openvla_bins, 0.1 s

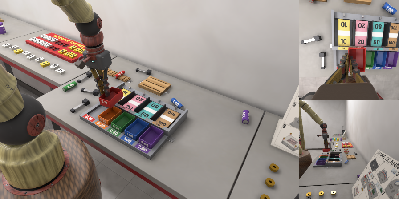R -177 -31 897, 8 79 60, 86 25 -44, 2. Base. Camera 630, 4 -80 -60

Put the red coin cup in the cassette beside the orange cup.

114 132 134 127 132 130 0 128 128 128
